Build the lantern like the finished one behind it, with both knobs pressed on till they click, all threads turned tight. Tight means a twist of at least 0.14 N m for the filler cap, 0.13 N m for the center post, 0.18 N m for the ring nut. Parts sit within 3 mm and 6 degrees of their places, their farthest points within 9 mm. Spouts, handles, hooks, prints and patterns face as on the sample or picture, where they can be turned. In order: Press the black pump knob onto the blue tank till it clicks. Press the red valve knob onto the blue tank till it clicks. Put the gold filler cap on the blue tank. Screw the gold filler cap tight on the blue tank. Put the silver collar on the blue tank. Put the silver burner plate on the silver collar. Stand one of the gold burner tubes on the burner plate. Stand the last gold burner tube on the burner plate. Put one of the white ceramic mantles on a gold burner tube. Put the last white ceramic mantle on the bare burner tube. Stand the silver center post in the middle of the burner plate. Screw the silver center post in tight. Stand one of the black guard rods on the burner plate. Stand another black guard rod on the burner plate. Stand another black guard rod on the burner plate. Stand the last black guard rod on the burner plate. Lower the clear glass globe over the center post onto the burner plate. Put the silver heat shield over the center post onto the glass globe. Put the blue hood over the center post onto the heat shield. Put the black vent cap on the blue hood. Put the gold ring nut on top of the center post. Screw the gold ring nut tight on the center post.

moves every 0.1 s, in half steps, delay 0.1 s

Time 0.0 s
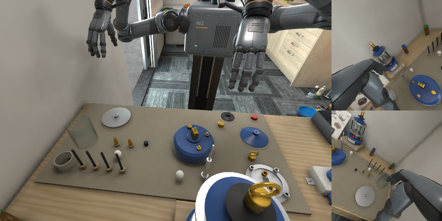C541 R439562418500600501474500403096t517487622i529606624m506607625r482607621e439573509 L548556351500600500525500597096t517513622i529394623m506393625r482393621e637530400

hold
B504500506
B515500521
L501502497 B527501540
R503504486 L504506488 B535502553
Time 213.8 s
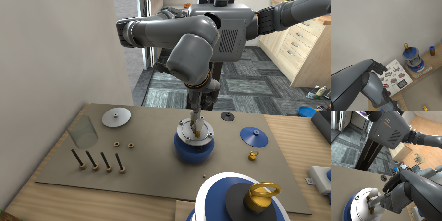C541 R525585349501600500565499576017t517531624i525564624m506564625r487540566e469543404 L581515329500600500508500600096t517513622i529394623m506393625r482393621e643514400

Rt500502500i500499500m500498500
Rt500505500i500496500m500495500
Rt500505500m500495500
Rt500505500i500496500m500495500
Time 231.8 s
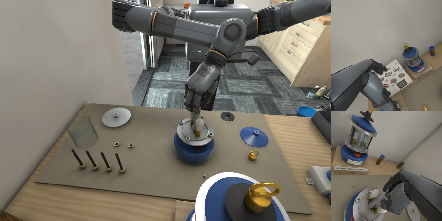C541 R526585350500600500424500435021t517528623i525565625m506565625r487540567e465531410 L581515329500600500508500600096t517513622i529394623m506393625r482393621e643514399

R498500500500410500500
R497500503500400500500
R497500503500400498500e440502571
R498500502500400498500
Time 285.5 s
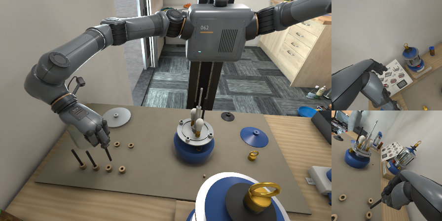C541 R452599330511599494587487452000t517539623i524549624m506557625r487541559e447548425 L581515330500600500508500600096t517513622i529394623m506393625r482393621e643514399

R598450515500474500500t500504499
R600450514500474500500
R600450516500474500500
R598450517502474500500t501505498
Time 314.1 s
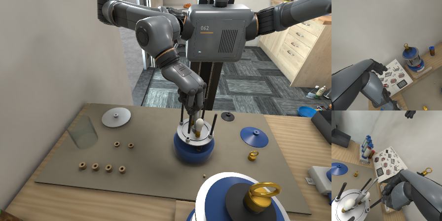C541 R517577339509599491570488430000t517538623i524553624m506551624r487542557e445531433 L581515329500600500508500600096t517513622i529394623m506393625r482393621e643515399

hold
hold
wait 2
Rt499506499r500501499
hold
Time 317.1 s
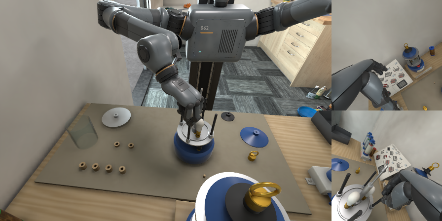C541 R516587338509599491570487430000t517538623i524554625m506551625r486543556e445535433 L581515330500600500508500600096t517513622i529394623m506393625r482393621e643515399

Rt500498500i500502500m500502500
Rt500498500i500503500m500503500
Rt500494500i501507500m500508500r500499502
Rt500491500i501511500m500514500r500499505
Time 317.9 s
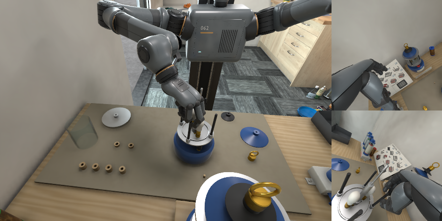C541 R516587339509599491570487430020t517528623i525565624m506565624r487541562e445535433 L581515330500600500508500600096t517513622i529394623m506393625r482393621e643515399

hold
hold
hold
R500478500
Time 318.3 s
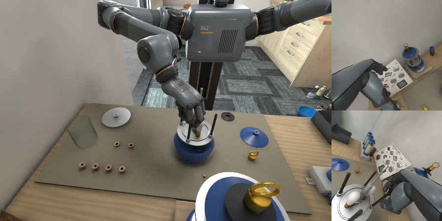C541 R516587338509599491570487430020t517529623i525565624m506565624r487541566e445535433 L581515330500600500508500600096t517513622i529394623m506393625r482393621e643515399

R498456500
R484438504500502502500
R463438508502506502500t500496500i500503500m500503500e494474526
R434466515502512500500t500491500i501508500m500509500
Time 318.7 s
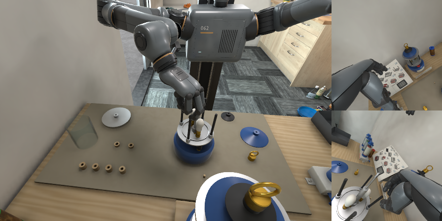C541 R514578339508599492570488429020t517529623i525565624m506565624r487541566e445533434 L581515329500600500508500600096t517513622i529394623m506393625r482393621e643515399

R410502520502516502500t500486500i501514500m500514500
R400522521504518501500t500483500i502517500m500517500
R400528521504518501500t500482500i502518500m500518500
R402530520502516502500t500481500i502517500m500518500
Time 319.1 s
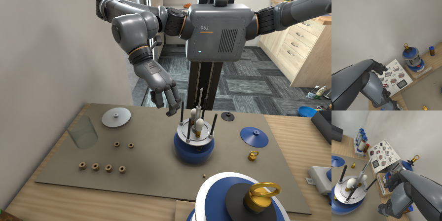C541 R495578343507599493561490421052t517513624i527581625m506581624r487541566e441531445 L581515330500600500508500600096t517513622i529394623m506393625r482393621e643514399

R404530520503516503500t500481499i502517500m500518500
R402528520505518503500t500482498i501515499m500517500
R402528520504518501500i501510499
R402528520502516502500i501505499
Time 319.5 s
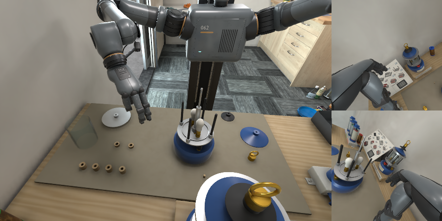C541 R473584348505600494550493414096t517490623i529603624m506604625r487541566e438531456 L581515330500600500508500600096t517513622i529394623m506393625r482393621e643514399

R400528521503516503500
R402528520505518503500
R402530520504518501500
R404530520502518502500
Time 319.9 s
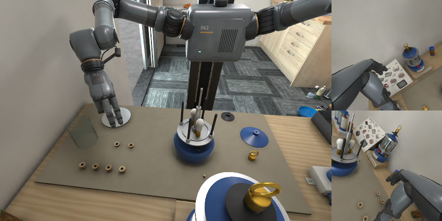C541 R452591352503600496538496408096t517487622i529606623m506607625r487541566e438530463 L581515330500600500508500600096t517513622i529394623m506393625r482393621e643514399

R402528520503518503500
R400528521503516503500
R404528520502516502500
R412526518502516502500
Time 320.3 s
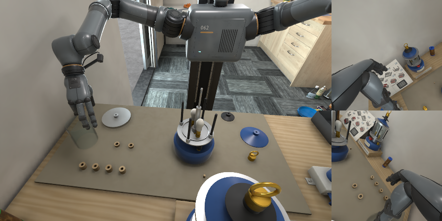C541 R430597357501600498527498404096t517487622i529606623m506607625r487541566e437531466 L581515330500600500508500600096t517513622i529394623m506393625r482393621e643514399

R422524516502514502500
R441518511502510502500
R459512509502508502500
R479504505
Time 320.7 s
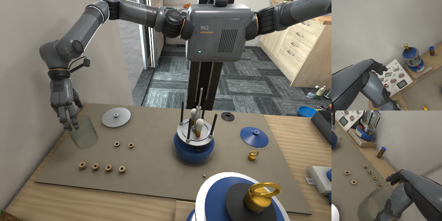C541 R415602360501600500517500402096t517487622i529606623m506607625r487541566e437532465 L581515330500600500508500600096t517513622i529394623m506393625r482393621e643514399

hold
hold
hold
hold
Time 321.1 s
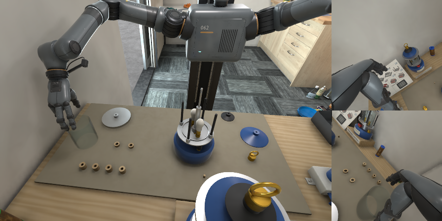C541 R413602360500600500516500401096t517487622i529606623m506607625r487541566e437532464 L581515330500600500508500600096t517513622i529394623m506393625r482393621e643514399

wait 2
R502514500
R502528500
R502536500
R502534500
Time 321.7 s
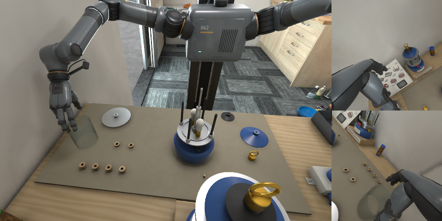C541 R413605360500600500516500401096t517487622i529606623m506607625r487541566e437533464 L581515330500600500508500600096t517513622i529394623m506393625r482393621e643514399

R502528500
R500522500
R500512500
hold
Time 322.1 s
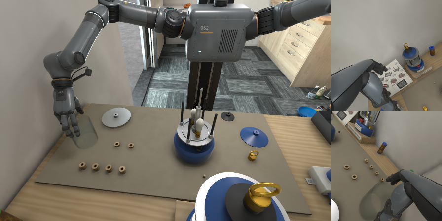C541 R413611360500600500516500401096t517487622i529606623m506607625r487541566e436535462 L581515330500600500508500600096t517513622i529394623m506393625r482393621e643514399

hold
Rt500503501i500498501m500497500
Rt500505501i500496501m500495500
Rt500505501m500495500
Rt500504501i500496500m500495500
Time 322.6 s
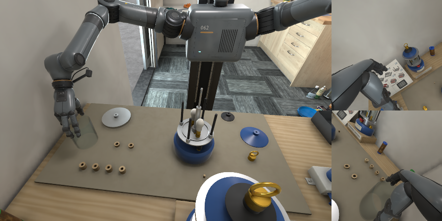C541 R413612360500600500516500401096t517489622i529604624m506604624r487541566e436535462 L581515330500600500508500600096t517513622i529394623m506393625r482393621e643514399

Rt500507501i500503499m500495500
Rt500503501m500495500
Rm500495500
Rt500506501i500499500m500497500
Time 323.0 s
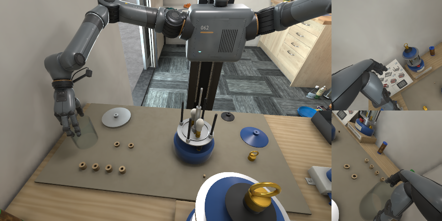C541 R414612360500600500516500401091t517493623i529601625m506599624r487541566e436535462 L581515330500600500508500600096t517513622i529394623m506393625r482393621e643514399

Rt500517503i500493502m500493501r500500498
Rt501528502i499489502m500488500r500500497
Rt501531502i499489503m500486500
Rr500500497
Rt501527501m500484500r500500497
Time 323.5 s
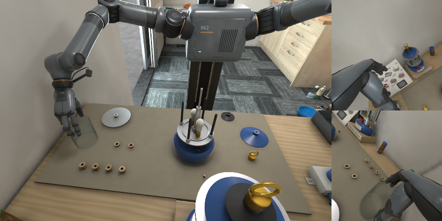C541 R413612360500600500516500401086t516496624i528599626m506599624r487541564e436535462 L581515330500600500508500600096t517513622i529394623m506393625r482393621e643514399

Ri499489502
Rt502527501r500500497
hold
hold
R504478501r500501498
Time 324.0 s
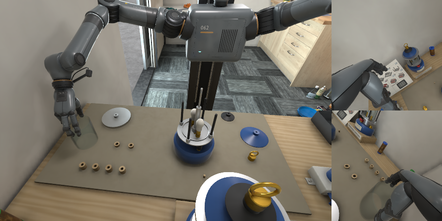C541 R414612360500600500516500401086t516497624i528599626m506599625r487541559e436535462 L581515330500600500508500600096t517513622i529394623m506393625r482393621e643514399

R512456499500496500500
R536440496498486500500
R563434496498476500500r500501499
R579432494500472500500
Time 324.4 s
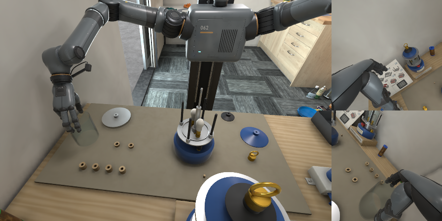C541 R417605360500600500521500402086t516497624i528599626m506599625r487542558e437533464 L581515329500600500508500600096t517513622i529394623m506393625r482393621e643514399

R585432493500468500500
R588436492500466500500
R588434492500466500500
R587434493502468500500
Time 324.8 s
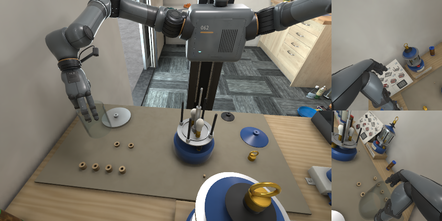C541 R435590358499600499543500410086t516497624i528599626m506599625r486543557e438530466 L581515329500600500508500600096t517513622i529394623m506393625r482393621e643514399

R587434493502468500500
R588434492500468500500
R588434492500466498500
R587436493500466498500
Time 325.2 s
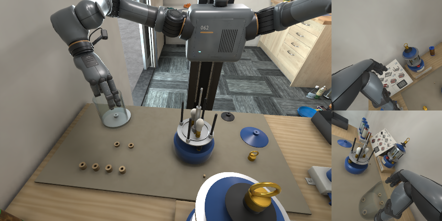C541 R454576356499600500564500423086t516497624i528599626m506599625r486543557e438530462 L581515330500600500508500600096t517513622i529394623m506393625r482393621e643514399

R587434493500468500500e507494457
R589434494500468500500e511490448
R589434494500466500500
R588436492500466500500
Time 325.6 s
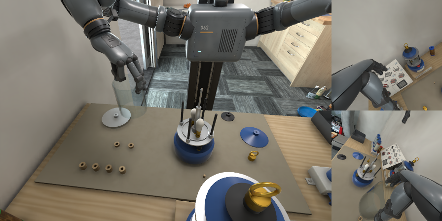C541 R473562355499600500581500441086t516497624i528599626m506599625r486543557e439529453 L581515329500600500508500600096t517513622i529394623m506393625r482393621e643514399

R587434493502468500500
R587434493502468500500
R588434492500468500500
R589434494500468498500e542480431
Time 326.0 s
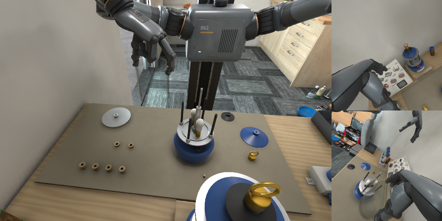C541 R492548353499600500593501463085t516497624i528599626m506599625r486543557e444528439 L581515329500600500508500600096t517513622i529394623m506393625r482393621e643514399

R589434494500466500500e549474438
R587436495500466500500
R587442493500468500500
R578472493500472500500
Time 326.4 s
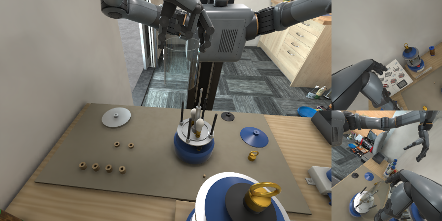C541 R511534352500600500599500488085t516497624i528599626m506599625r486543557e455523424 L581515330500600500508500600096t517513622i529394623m506393625r482393621e643514399

R564506494500476500500
R536530498500486500500
R513534501
R498522502
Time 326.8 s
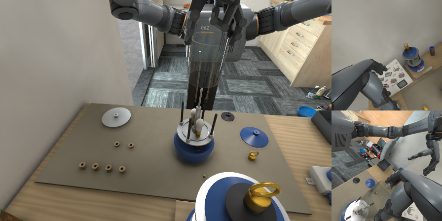C541 R525534350499600501600501506085t516497624i528599626m506599625r486543557e463523415 L581515329500600500508500600096t517513622i529394623m506393625r482393621e643514399

R498506502500500498500
hold
R502498500
hold
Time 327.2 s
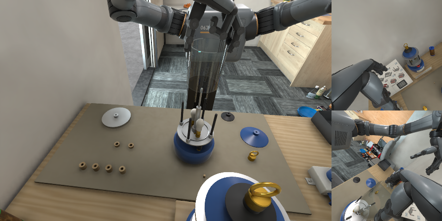C541 R525537350500600500600500506085t516497624i528599626m506599625r486543557e462524415 L581515330500600500508500600096t517513622i529394623m506393625r482393621e643514399

hold
hold
hold
hold
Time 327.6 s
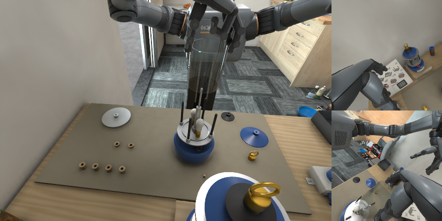C541 R525537350500600500600500506085t516497624i528599626m506599625r486543557e462524415 L581515329500600500508500600096t517513622i529394623m506393625r482393621e643514399

hold
R499514504496500499500e487500513
R495534505491500498500
R495556505493500497500
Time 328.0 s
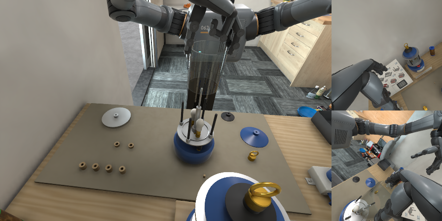C541 R525539350500600498600500506085t516497624i528599626m506599625r486543557e461524416 L581516329500600500508500600096t517513622i529394623m506393625r482393621e643514399

R497570503
R500580500
R502582498e483524508
R502584500e484522510
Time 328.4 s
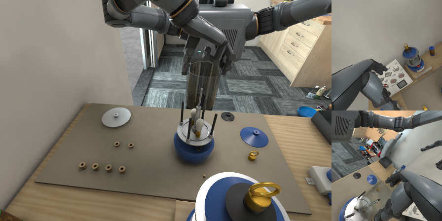C541 R524555351501600496600499506085t516497624i528599626m506599625r486543557e456530419 L581515329500600500508500600096t517513622i529394623m506393625r482393621e643514399

R500580502e485524507
R498580502e488530503
R498576500e491524504
R500562500
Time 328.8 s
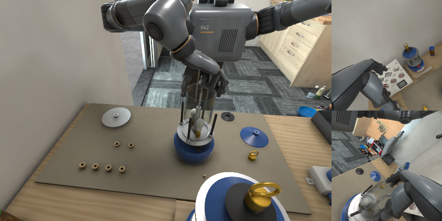C541 R524573351501600496600499506085t516497624i528599626m506599625r486543557e453535421 L581515330500600500508500600096t517513622i529394623m506393625r482393621e643514399

R500542500
R502522502
hold
R500498502
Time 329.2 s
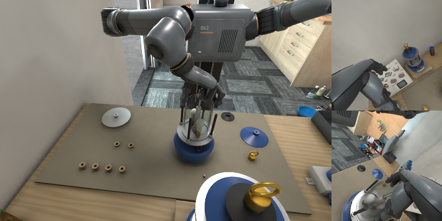C541 R524581351501600496600499506085t516497624i528599626m506599625r486543557e452539421 L581515329500600500508500600096t517513622i529394623m506393625r482393621e643515399

hold
hold
hold
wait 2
R502498498500500502500
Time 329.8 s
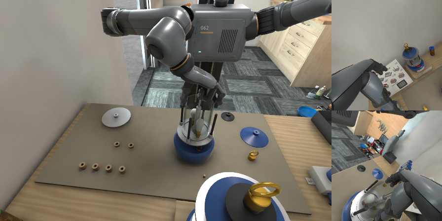C541 R524581351501600496600499506085t516497624i528599626m506599625r486543557e451539421 L581515329500600500508500600096t517513622i529394623m506393625r482393621e643515399

R502498498499500504500
R504504499500500508500
R506510501500500508500
R504512501
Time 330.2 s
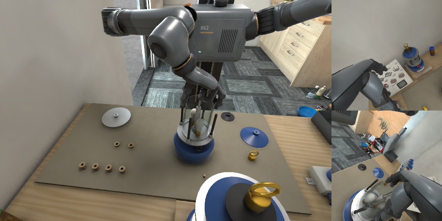C541 R525582350497600496600503506085t516497624i528599626m506599625r486543557e452538420 L581515329500600500508500600096t517513622i529394623m506393625r482393621e643515399

R502510502
R500508500
R500506500
R502504502
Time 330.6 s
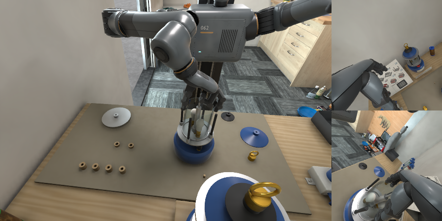C541 R525585350496600496600504506085t516497624i528599626m506599625r486543557e453539420 L581515329500600500508500600096t517513622i529394623m506393625r482393621e643515399

R504502501
R506500501
R506500501
R500500502500500498500t502525501i500489502m499483500
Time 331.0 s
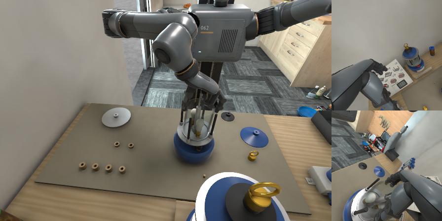C541 R526585350496600496600504506085t516497624i528599626m506599625r486543557e453539419 L581515329500600500508500600096t517513622i529394623m506393625r482393621e643515399

R496500501501500494500
R492502500500500492500i500490502m499483500
R490504500501500494500
R492502502
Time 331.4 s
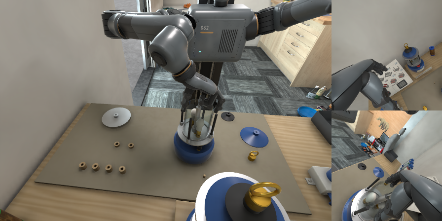C541 R525586350500600496600500506085t517497624i528599626m506598625r486543557e452540420 L581515329500600500508500600096t517513622i529394623m506393625r482393621e643515399

R496500501500500498500
hold
Rt501526501i500490502
R500502500t500519502i500492502m499488500
Rt500506501i500497501m500496500
Rt500499500i500500501m500501500
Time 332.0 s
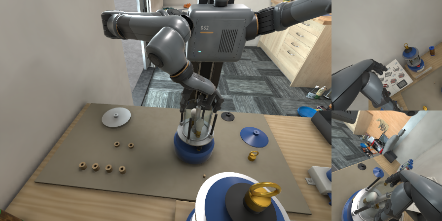C541 R524586350501600496600499506086t517496624i528600626m506598625r486543557e451541421 L581515330500600500508500600096t517513622i529394623m506393625r482393621e643515399

Rt500499500i500501500
Rt500499500m500502500
Rt500499500i500502499m500502500
Rt500495499i500503499m500506500r500499501
Rt501493498i500504499m500506500r500499505
Rt501495499r500498506
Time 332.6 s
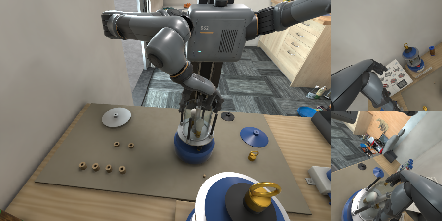C541 R524586350501600496600499506094t516492623i529603625m506602625r486542557e451541421 L581515330500600500508500600096t517513622i529394623m506393625r482393621e643515399

Rt500498499r500498506
Ri500501500r500499505
hold
Rr500500502
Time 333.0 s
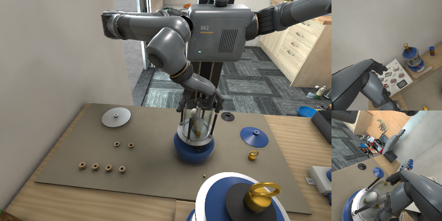C541 R524586350501600496600499506096t517487622i529605624m506607625r487540564e451541421 L581515330500600500508500600096t517513622i529394623m506393625r482393621e643515399

Rr500500501
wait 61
R500478502
R500452502
R500428500e508468498
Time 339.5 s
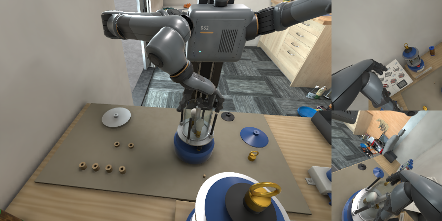C541 R524585350501600496600499506096t517487622i529606624m506607625r487540566e451541421 L581515329500600500508500600096t517513622i529394623m506393625r482393621e643515399

R500412500
R497398503
R487402505t500506502i499494501m500498500
R457440510502496500500t500512502i499488501m500492500
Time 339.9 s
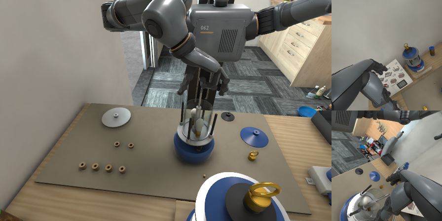C541 R524566350501600496600499506096t517487622i529606624m506607625r487540566e453534421 L581515330500600500508500600096t517513622i529394623m506393625r482393621e643514399

R426484517502494500500t500514502i499485501m500489500e478494530
R412526520502494500500i499488500m500489500e467504544
R410552520502494500500i499488500m500489500
R415564521i499489500m500488500
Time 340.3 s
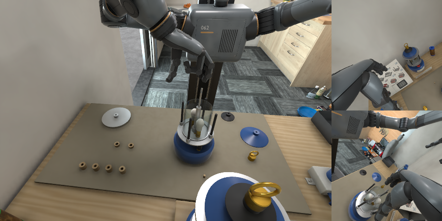C541 R511561353502600496600498509077t517500624i528590625m506596625r487540566e449532427 L581515329500600500508500600096t517513622i529394623m506393625r482393621e643514399

R417564521502496502500t500489498i499488500m500488500
R419564522502494502500i500495500m500488500
R420564526502494500500i500495500m500490500
R419562533502494500500t500509501i500499500m500500499
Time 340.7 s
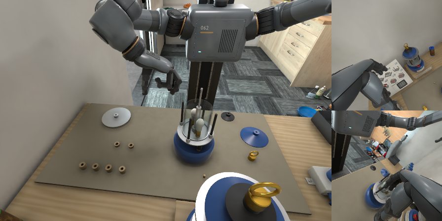C541 R492575358502600498599498513069t517495624i526577625m506582625r487540566e443537436 L581515330500600500508500600096t517513622i529394623m506393625r482393621e643515399

R420562537500494500500t500504501i500498500m500498500e483500543
R422564538500494500500t500508500m500498500
R425562541502494500500t500508499m500496500
R426562545
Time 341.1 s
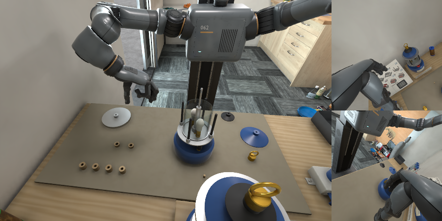C541 R475589366503600498598498517062t517498624i526576625m506578625r487540566e439538445 L581515330500600500508500600096t517513622i529394623m506393625r482393621e643514399

R425562550502496502500t500509500
R428562553502494502500t500511500
R430560553500494500500t500508500i500499500
R430560555500494500500t500509499i500494499m500495499r500500499
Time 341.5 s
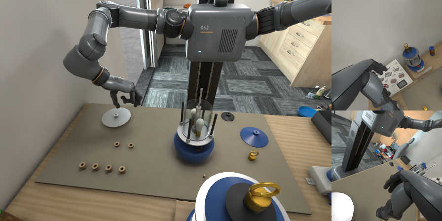C541 R459602377503600500598497521049t517510624i526575625m506575624r487540566e437538453 L581515330500600500508500600096t517513622i529394623m506393625r482393621e643514399

R432558554502494500500t500501500i500499500m500499500r500500501
R438554551t500501500
R443550546502496500500t500502500i500503500r500500501
R457538534m500502500
